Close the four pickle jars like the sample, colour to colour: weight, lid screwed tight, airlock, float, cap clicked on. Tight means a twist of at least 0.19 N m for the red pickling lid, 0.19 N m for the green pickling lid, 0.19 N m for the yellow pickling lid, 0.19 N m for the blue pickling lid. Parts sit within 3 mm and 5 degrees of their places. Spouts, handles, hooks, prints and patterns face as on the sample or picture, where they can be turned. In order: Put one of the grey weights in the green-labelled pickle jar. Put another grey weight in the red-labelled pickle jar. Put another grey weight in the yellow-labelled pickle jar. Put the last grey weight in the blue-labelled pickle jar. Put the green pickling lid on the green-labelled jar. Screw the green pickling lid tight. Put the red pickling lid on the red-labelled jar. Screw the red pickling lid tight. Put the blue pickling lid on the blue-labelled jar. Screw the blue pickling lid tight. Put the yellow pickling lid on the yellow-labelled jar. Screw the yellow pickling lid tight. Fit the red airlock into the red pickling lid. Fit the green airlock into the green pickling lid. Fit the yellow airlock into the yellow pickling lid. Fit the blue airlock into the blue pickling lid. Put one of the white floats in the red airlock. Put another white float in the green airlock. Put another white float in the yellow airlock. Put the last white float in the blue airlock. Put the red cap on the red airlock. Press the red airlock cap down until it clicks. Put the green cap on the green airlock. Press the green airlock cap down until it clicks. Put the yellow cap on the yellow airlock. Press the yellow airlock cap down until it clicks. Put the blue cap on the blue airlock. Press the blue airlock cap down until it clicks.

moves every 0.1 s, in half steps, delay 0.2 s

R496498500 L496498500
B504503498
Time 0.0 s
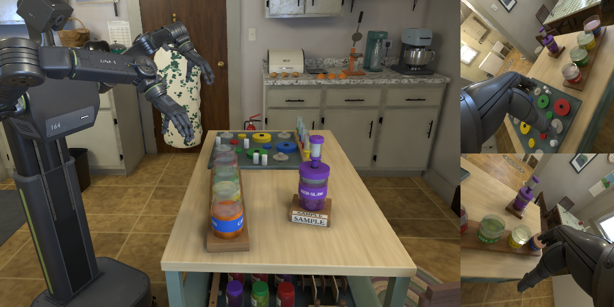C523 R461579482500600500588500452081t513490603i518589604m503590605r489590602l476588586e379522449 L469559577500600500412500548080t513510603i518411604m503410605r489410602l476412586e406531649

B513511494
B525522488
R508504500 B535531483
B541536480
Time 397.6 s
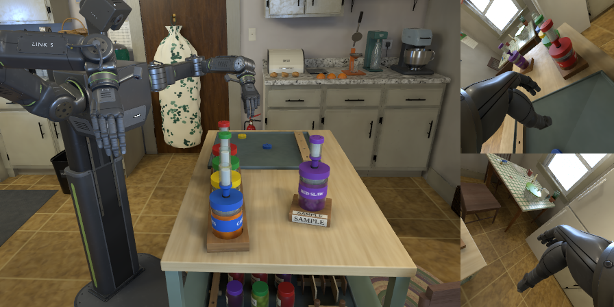C523 R439561421500600500532500405081t513490603i518589604m503590605r489590602l476588586e355514434 L518595584500600499479501598053t512494604i520428605m505428605r492466556l482467550e460557654

L486534648502490500500
L482536648502490500500
L481544644502490500500e438514513
L481554640502490500500
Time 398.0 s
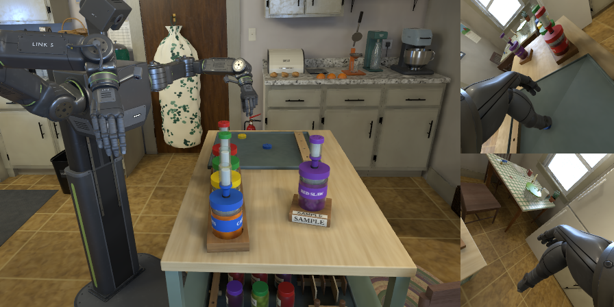C523 R439561421500600500532500405081t513490603i518589604m503590605r489590602l476588586e355514434 L517600606500600499474501597053t512494604i520428605m505428605r492466556l482467550e447558659

L481572628500490500500
L483592616500490500500
L484606592502490500500
L488616568502490500500
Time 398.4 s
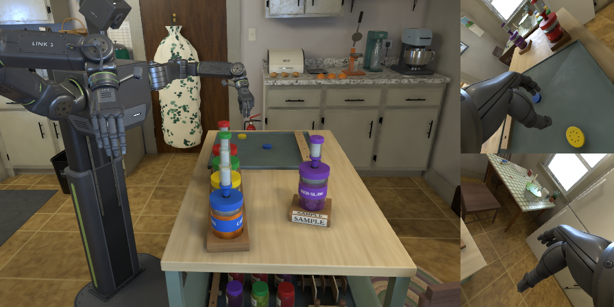C523 R439561421500600500532500405081t513490603i518589604m503590605r489590602l476588586e355513434 L515609627500600499469501595053t512494604i520428605m505428605r492466556l482467550e438560661

L491608542
L495588522
L496558508
hold
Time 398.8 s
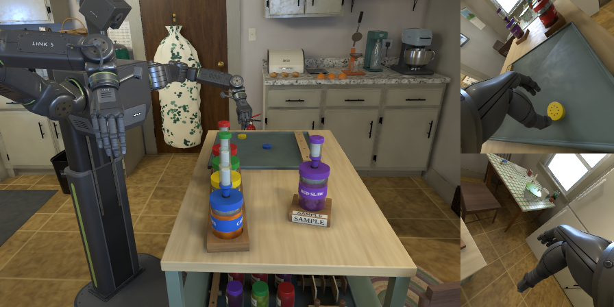C523 R439561421500600500532500405081t513490603i518589604m503590605r489590602l476588586e355513434 L514627638500600499464501593053t512494604i520428605m505428605r492466556l482467550e437564661

L498512500
hold
hold
hold
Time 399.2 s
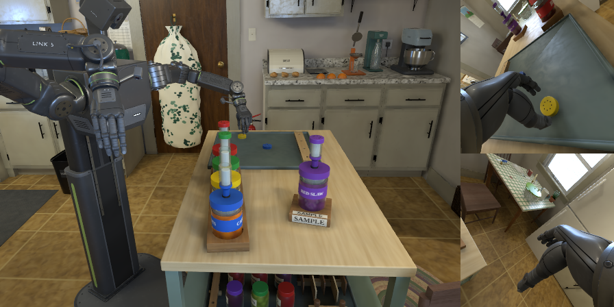C523 R439561421500600500532500405081t513490603i518589604m503590605r489590602l476588586e355513434 L514631639500600499464501593053t512494604i520428605m505428605r492466556l482467550e438565661

hold
hold
L496498498
hold
L496498498
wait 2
L498506498
L498514498
L498522498
L498526500t500496500i500503500m500503500
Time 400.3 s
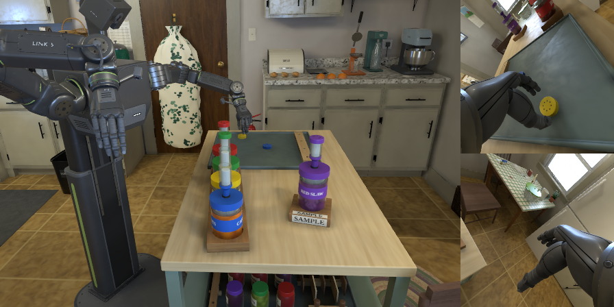C523 R439561421500600500532500405081t513490603i518589604m503590605r489590602l476588586e355513434 L514632639500600500464500593053t512494604i520428605m505428605r492466556l482467550e438565661

L498528500t500494500i500505500m500505500
L498528500i500505500m500505500
L496520500t500495500i500505500m500505500
Lt500496500i500505500m500505500
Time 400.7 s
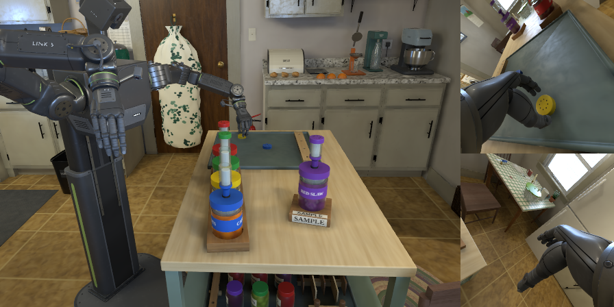C523 R439561421500600500532500405081t513490603i518589604m503590605r489590602l476588586e355513434 L514636638500600500464500593048t512491604i520430605m505430605r492466556l482467550e439566660

Lt500496500i500505500m500505500
Lt500496500i500505500m500505500
Lt501500500i500501500m500501500
Lt501493499i500502499m500503499r500500499
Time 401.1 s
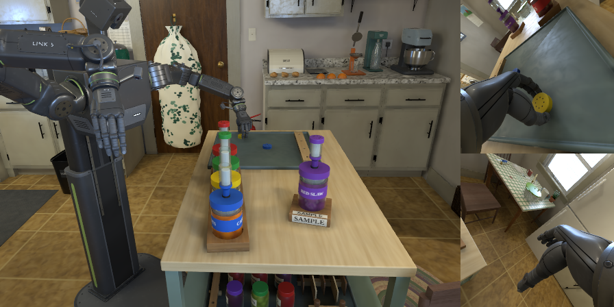C523 R439561421500600500532500405081t513490603i518589604m503590605r489590602l476588586e355513434 L514638638500600500464500593038t512486604i520436605m505436605r492466556l482467550e440566660

Lt501486498i499505499m500505498r500500497l500500498
Lt501482497i499508499m500507498l501500498
L498496500t501484497
L498480498t501483497i499509499m500509498r500500498l501499498
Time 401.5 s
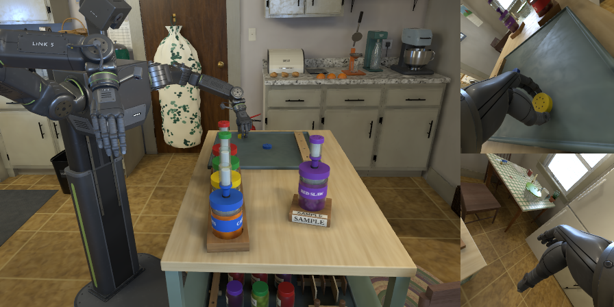C523 R439561421500600500532500405081t513490603i518589604m503590605r489590602l476588586e355513434 L513638638500600500464500593036t513486604i520437605m505437605r492466555l482467549e440566660

L500460492r500500498l500500498
L501432472i499509498r500500498l500500498
L503410448r500500498l500500498e480480506
L504402418e490480504
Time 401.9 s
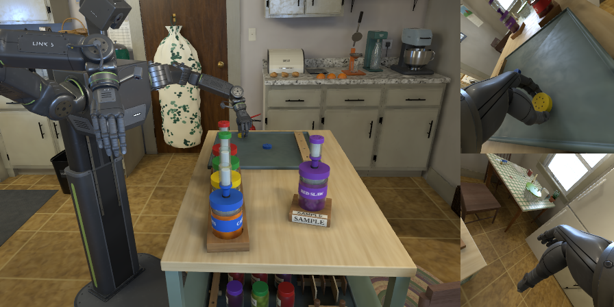C523 R439561421500600500532500405081t513490603i518589604m503590605r489590602l476588586e355513434 L514635638500600500464500593034t513485605i520438606m506438605r492466551l482466546e439565660

L505406392t501483496r500500498l500500498
L509418374
L511430364
L511440358r499499499l500499499
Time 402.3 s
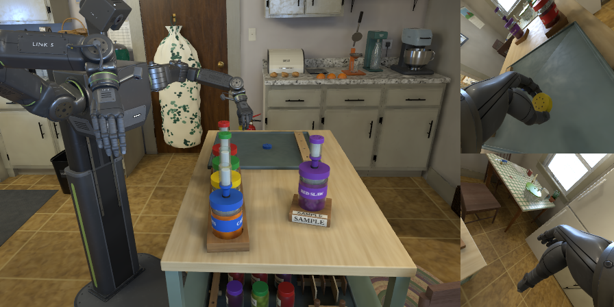C523 R439561421500600500532500405081t513490603i518589604m503590605r489590602l476588586e355514434 L514623628500600500464500593034t513485605i520438605m506438605r492466550l482466545e437563661

L511446354
L508448352
L508450352
L506450352i499508499r500499499
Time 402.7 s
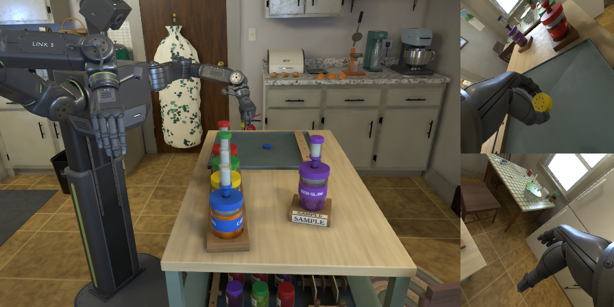C523 R439561421500600500532500405081t513490603i518589604m503590605r489590602l476588586e355513434 L516613607500600501464499593034t513485604i520438605m506438605r491465548l482466543e444559660

L504450352
L500450352
L496448352
L492448352
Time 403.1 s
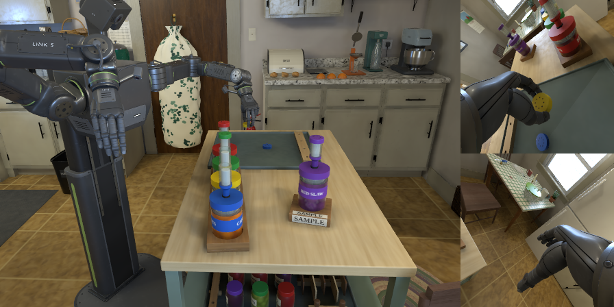C523 R439561421500600500532500405081t513490603i518589604m503590605r489590602l476588586e355514434 L518606585500600500464500593034t513485604i520438605m506438605r491464547l482465543e456557656

L490448352
L488448352
L485448354
L481446354e592480402
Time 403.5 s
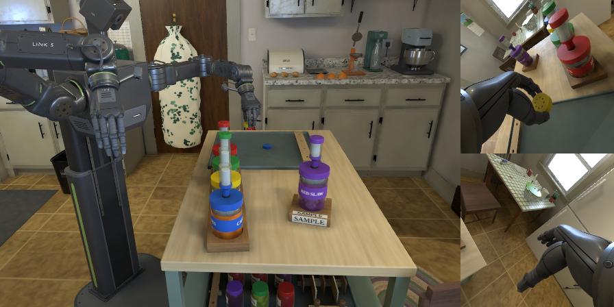C523 R439561421500600500532500405081t513490603i518589604m503590605r489590602l476588586e355514434 L517598562500600500464499593034t513485604i520438606m506438605r491464547l482465543e471556647

L477446355e587470394
L473446357
L469446357
L465446357
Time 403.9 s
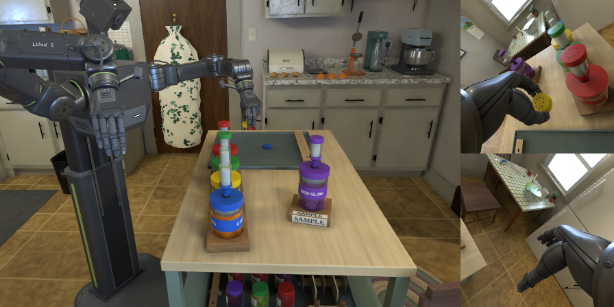C523 R439561421500600500532500405081t513490603i518589604m503590605r489590602l476588586e355514434 L515590540500600500464500593034t513485604i520438606m506438605r491464547l482465543e485554633

L463446359
L459446359
L457446361e533456365
L455448361
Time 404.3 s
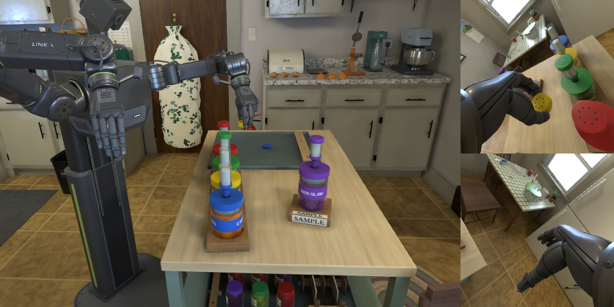C523 R439561421500600500532500405081t513490603i518589604m503590605r489590602l476588586e355514434 L510582518500600501464499593034t513485604i520438606m506438605r491464547l482465543e496548614

L453450361
L451460359
L451474361
L457506373
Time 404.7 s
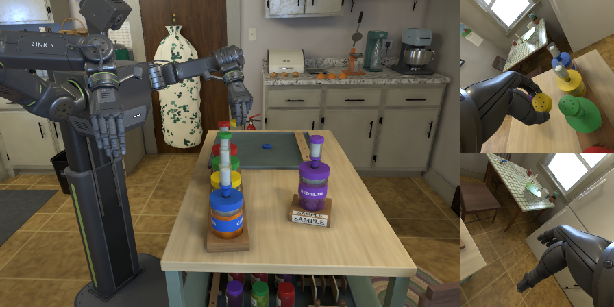C523 R439561421500600500532500405081t513490603i518589604m503590605r489590602l476588586e355514434 L504575497500600501464499593034t513485604i520438606m506438605r491464547l482465543e500542593

L463538393
L474558431e492518430
L487560464
L496544488
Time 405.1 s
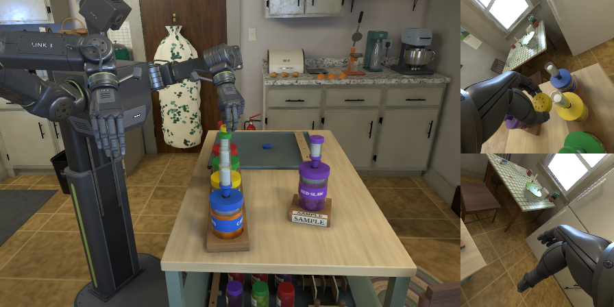C523 R439561421500600500532500405081t513490603i518589604m503590605r489590602l476588586e355514434 L497574476500600501464499593034t513485604i520438606m506438605r491464547l482465543e499540573

L498524500
hold
hold
hold
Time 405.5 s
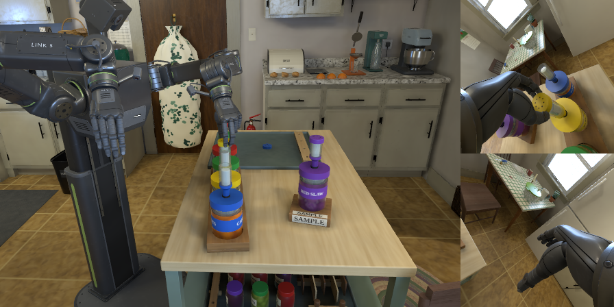C523 R439561421500600500532500405081t513490603i518589604m503590605r489590602l476588586e355514434 L495581471500600500464500593034t513485604i520438606m506438605r491464547l482465543e498542568

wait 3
L500500504
L500500506
hold
L500498506
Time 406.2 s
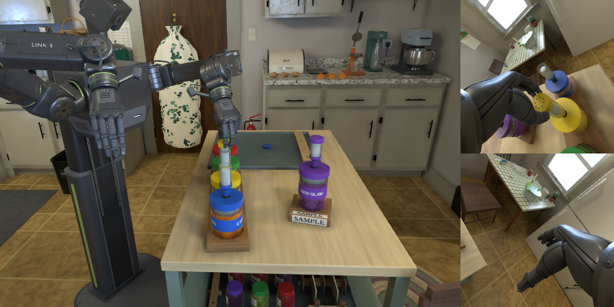C523 R439561421500600500532500405081t513490603i518589604m503590605r489590602l476588586e355514434 L495582471500600500464500593034t513485604i520438606m506438605r491464547l482465543e499542568

hold
hold
hold
L498504502
L496510500
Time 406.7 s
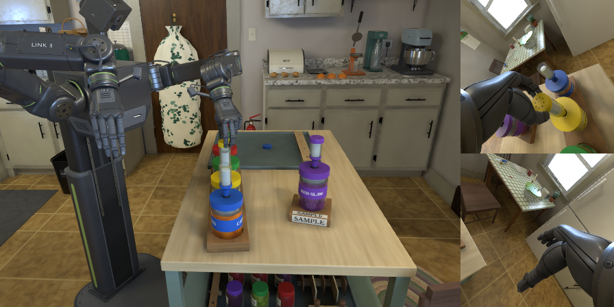C523 R439561421500600500532500405081t513490603i518589604m503590605r489590602l476588586e355514434 L496582472500600500464500593034t513485604i520438606m506438605r491464547l482465543e499543569

hold
hold
L498502502
hold
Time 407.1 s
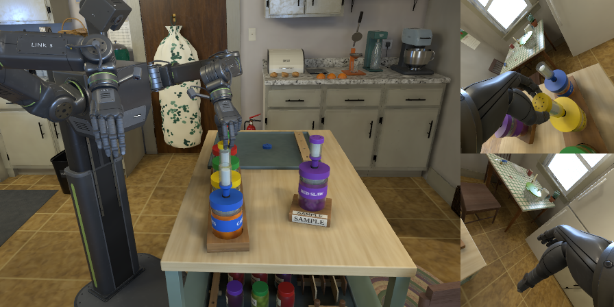C523 R439561421500600500532500405081t513490603i518589604m503590605r489590602l476588586e355514434 L495583472500600500464500593034t513485604i520438606m506438605r491464547l482465543e499543569

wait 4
L498502504
L498506504
L500510504
L500512502
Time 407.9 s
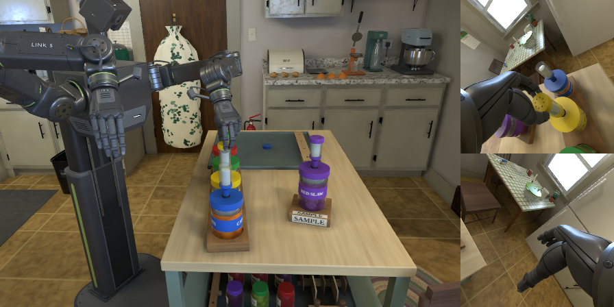C523 R439561421500600500532500405081t513490603i518589604m503590605r489590602l476588586e355514434 L495583472500600500464500593034t513485604i520438606m506438605r491464547l482465543e499543568

L500514502
hold
hold
L498502504
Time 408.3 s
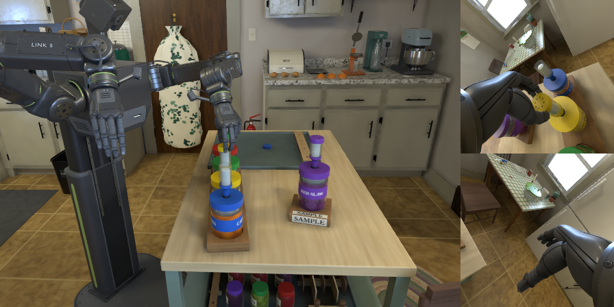C523 R439561421500600500532500405081t513490603i518589604m503590605r489590602l476588586e355514434 L495585472500600500464500593034t513485604i520438606m506438605r491464547l482465543e499544569

L498502504
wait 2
Lt500488498i499506499m499506499
L500500502500502500500t500497500i500502500m500502500
Lt500501500i500499500m500499500
Lt500501500i500499500
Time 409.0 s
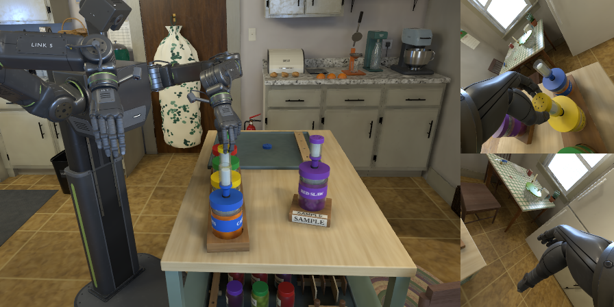C523 R439561421500600500532500405081t513490603i518589604m503590605r489590602l476588586e355514434 L495586472500600500464500593034t512485604i520438606m505437606r491464547l482465543e499545569

Lt500501500i500498500m500498500
Lt500502500i500497500m500497500
L498498504t500505500i500494500m500494500r500500501l500500501
L498494504
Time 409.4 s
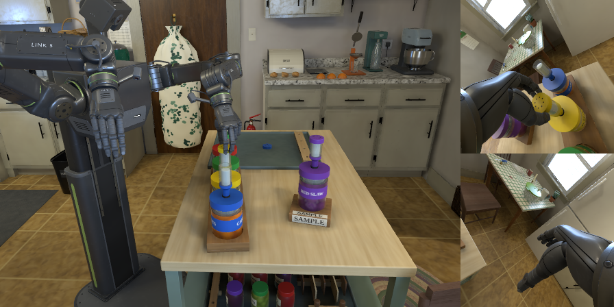C523 R439561421500600500532500405081t513490603i518589604m503590605r489590602l476588586e355514434 L495586472500600500465500594039t512487604i520436606m505436606r491464547l482465543e499545568

L498488504t500502500r500502505l500501504
L498482502m500499500r500501503l500501503
L500478502
L500478502t500496500i500502500m500503500r500500504l501501504
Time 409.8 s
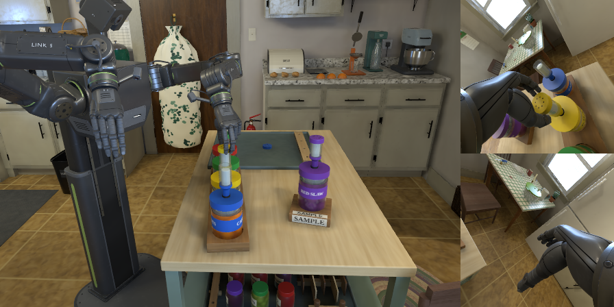C523 R439561421500600500532500405081t513490603i518589604m503590605r489590602l476588586e355514434 L495585472500600500465500594048t512491604i520431606m506430606r491466550l482466545e499545569

L500482504t500495500i500504500m500505500
L498488504t500495500i500504500m500506500
L498492504t500496500i500505500m500506500
Lt500496500i500506500m500506500
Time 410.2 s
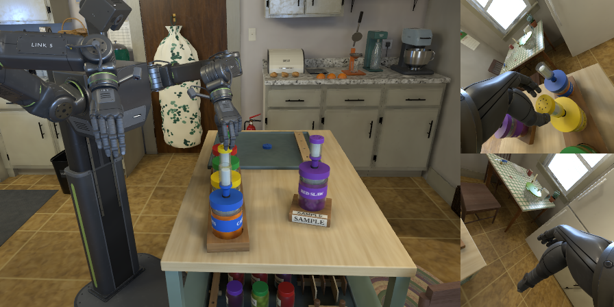C523 R439561421500600500532500405081t513490603i518589604m503590605r489590602l476588586e355514434 L495582472500600500465500594041t512487605i520433606m506434606r492466555l482467550e499543569

Lt500496500i500506500m500506500
Lt500496500i500506500m500506500
Lt500496500i500506500m500506500
Lt500496500i500507500m500506500
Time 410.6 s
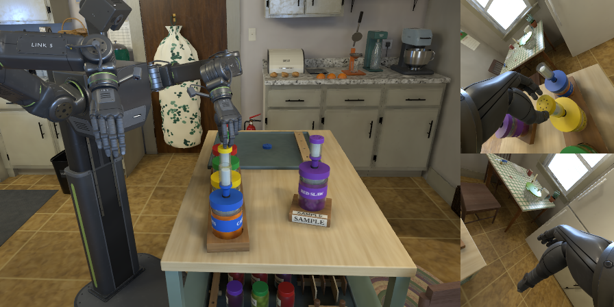C523 R439561421500600500532500405081t513490603i518589604m503590605r489590602l476588586e355514434 L495582472500600500465500594030t512483605i520440606m505441606r492466555l482467550e499543569

Lt500496500i500507500m500506500
Lt500495500i500507500m500506500
Lt500495500i500507500m500506500
Lt500495500i500507500m500506500
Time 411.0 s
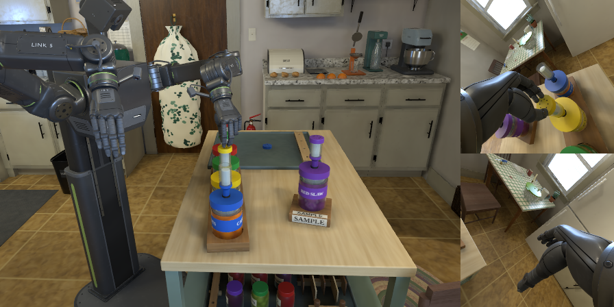C523 R439561421500600500532500405081t513490603i518589604m503590605r489590602l476588586e355514434 L495582472500600500465500594016t512478605i520449606m505449606r492466555l482467550e499543569

L500504502t500495500i500507500m500506500
L500508502t500495500i499506499m500506499
L500516502t500495500
L498518504t500495500
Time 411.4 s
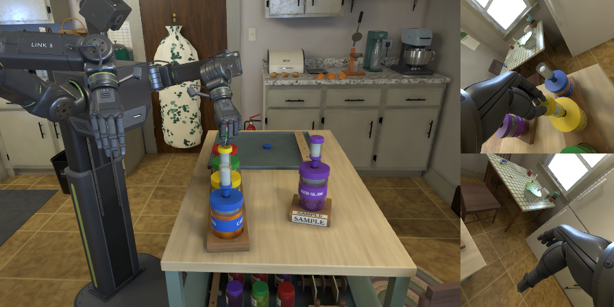C523 R439561421500600500532500405081t513490603i518589604m503590605r489590602l476588586e355514434 L495582472500600500465500594004t513472605i521455606m506455606r492466555l482467550e499543569

L498522504t500494500
L500528502t500494500
L502528500t501496499i500501500m500501500
Lt502491497i499504499m499504499r500500499l500500499
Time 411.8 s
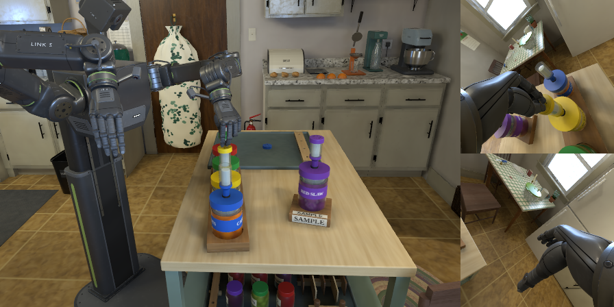C523 R438561421500600500532500405081t513490603i518589604m503590605r489590602l476588586e355514434 L495583472500600500465500594000t512468605i519459605m506459605r492466555l482467550e499544569

L504524498t502488495i499505498m499505497r500500497l500500498
L504516498t502485495i499506498m499506497l501500498
L504508498t502485495i499505498l501500498
L504500498r500500498l501499498
